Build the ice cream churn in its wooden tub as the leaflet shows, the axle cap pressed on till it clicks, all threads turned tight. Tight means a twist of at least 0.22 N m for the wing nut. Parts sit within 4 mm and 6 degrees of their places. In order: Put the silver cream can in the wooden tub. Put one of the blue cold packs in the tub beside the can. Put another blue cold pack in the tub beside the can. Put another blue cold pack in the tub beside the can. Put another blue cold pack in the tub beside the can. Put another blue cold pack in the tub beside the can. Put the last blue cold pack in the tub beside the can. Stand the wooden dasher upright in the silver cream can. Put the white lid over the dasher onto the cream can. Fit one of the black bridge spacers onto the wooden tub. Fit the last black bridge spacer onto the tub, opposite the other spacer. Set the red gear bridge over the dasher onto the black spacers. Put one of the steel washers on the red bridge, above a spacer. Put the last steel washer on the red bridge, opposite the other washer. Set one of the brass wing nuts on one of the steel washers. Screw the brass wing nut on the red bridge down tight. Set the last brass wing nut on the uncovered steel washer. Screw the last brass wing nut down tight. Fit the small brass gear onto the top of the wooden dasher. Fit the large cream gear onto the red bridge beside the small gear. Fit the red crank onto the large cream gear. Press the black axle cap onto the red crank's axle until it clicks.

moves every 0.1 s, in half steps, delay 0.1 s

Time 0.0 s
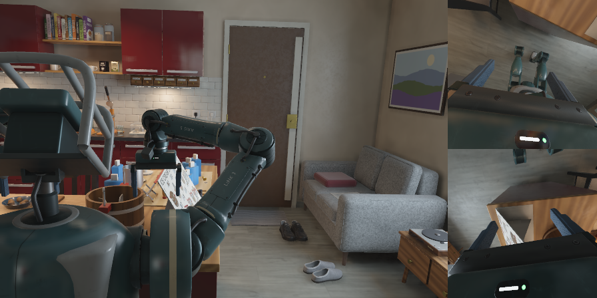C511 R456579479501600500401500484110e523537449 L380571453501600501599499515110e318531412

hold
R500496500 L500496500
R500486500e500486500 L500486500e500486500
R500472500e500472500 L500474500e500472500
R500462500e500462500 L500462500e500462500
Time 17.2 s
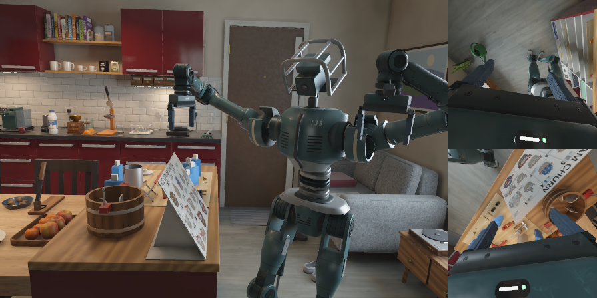C511 R462543574500600500449500414110e474512643 L619535485499600500418499558110e685515508

B480469561
B482473553
B485478542
B489485530
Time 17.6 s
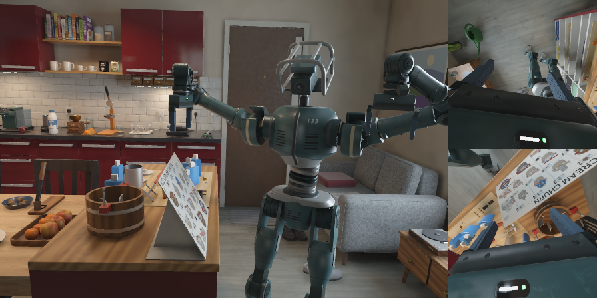C511 R462543565500600500465500406110e463512636 L633535506499600499410499543110e694515537

B494492517
B499496505
B504492499
B508485499
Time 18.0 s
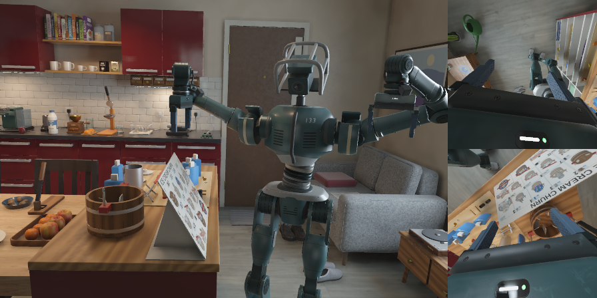C511 R462543563500600500469500405110e460512634 L635535511499600499408499539110e693515542

B509481500
B508483500
B504491500
hold
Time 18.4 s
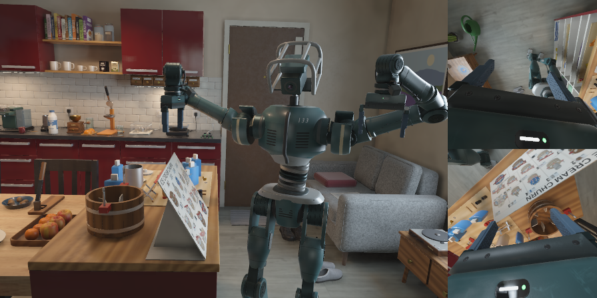C511 R454543563500600500469500405110e453512634 L627535510499600500408500539110e687515541

hold
hold
hold
hold
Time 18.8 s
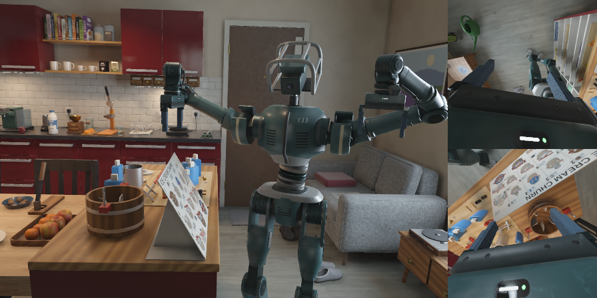C511 R454543563500600500469500405110e453512634 L627535510499600500408499539110e686515541

hold
hold
hold
hold
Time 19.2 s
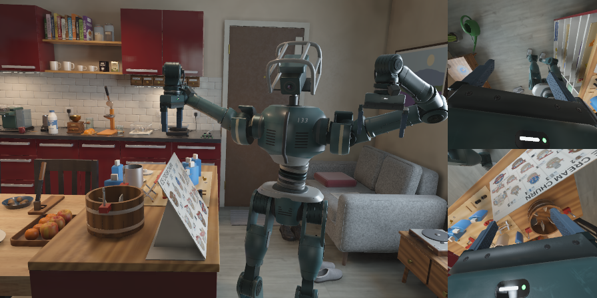C511 R454543563500600500469500405110e453512634 L627535510499600500408499539110e686515541

R486510518496508500500
R473520537491516500500
R457530555486522498500e480580560
R447538567483528497500e482606570
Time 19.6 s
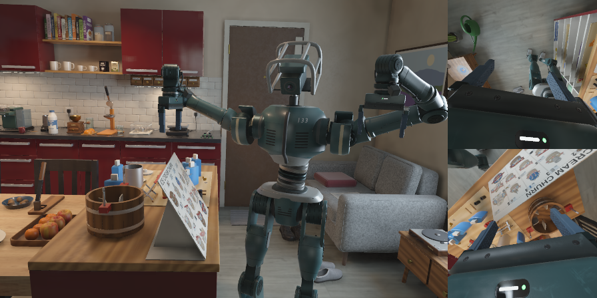C511 R451545566500600497464497407110e451517639 L627535510499600500408499539110e686515541

R442542574482532495500e493610570
R443542575482532495500
R443542575482532495500
R443540575481532493500e524588561
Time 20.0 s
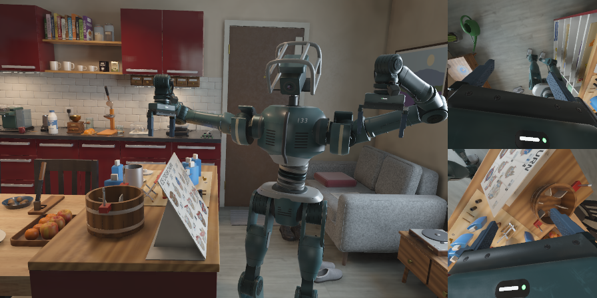C511 R438555584501598481441485421110e450546657 L627535510499600500408499539110e686515541

R441542576482532491500e533570562
R441542576482532491500e540556563
R442540574482530491500e541538558
R441542576481530489500e542522557
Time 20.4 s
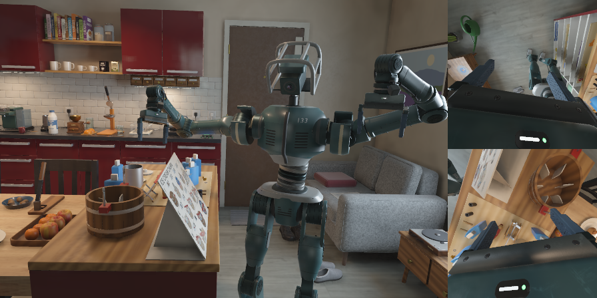C511 R427563599501595468424480438110e456557667 L627535510499600500408499539110e686515542

R441542576481530489500e544510557
R441540576482530486500e541500549
R442540578482530486500e529504533
R441540576482528486500
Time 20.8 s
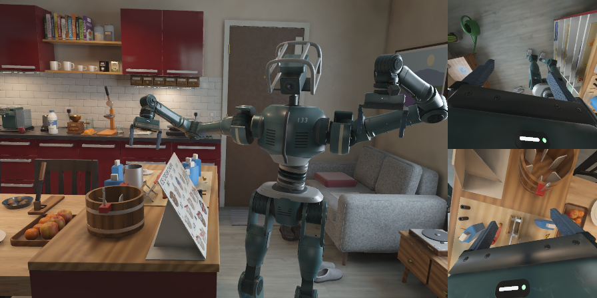C511 R414572615502589455411481459110e466560679 L627535510499600500408499539110e686515541

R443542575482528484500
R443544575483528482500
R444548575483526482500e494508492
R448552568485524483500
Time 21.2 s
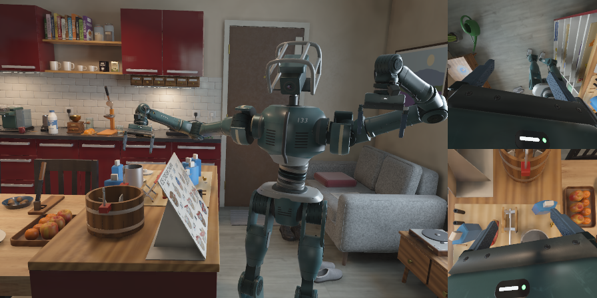C511 R401581632501582442402489482110e469561682 L627535510499600500408499539110e686515541

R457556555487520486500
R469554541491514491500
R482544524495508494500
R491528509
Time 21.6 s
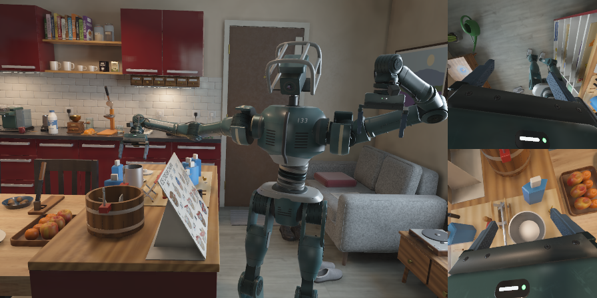C511 R392593645501575434400499497110e466562679 L627535510499600500408499539110e686515541

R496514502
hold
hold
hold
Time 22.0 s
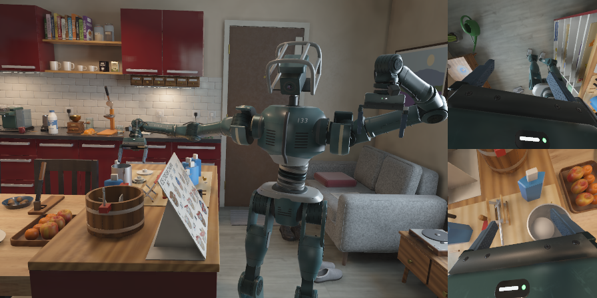C511 R391597646501574433400500498110e465562677 L627535510499600500408499539110e686515541

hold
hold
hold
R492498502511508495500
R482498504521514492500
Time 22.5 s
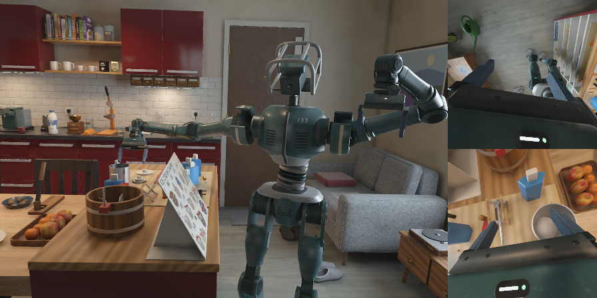C511 R391597646501575434400501499110e464561677 L627535510499600500408499539110e686515541

R473496504526520490500
R469498505531524490500
R469496505533526491500
R468496508533526491500
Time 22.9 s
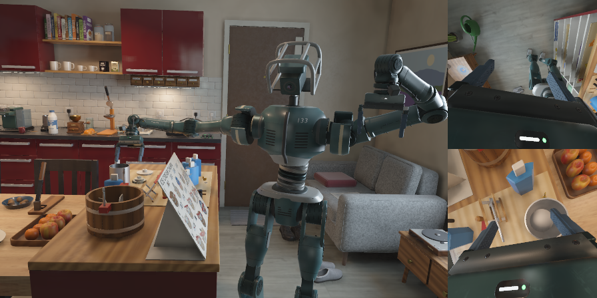C511 R385596647498587451401507516110e460554673 L627535510499600500408499539110e686515541

R468496508532528494500
R468496508533528495500
R470500507531528496500
R472506506528526498500
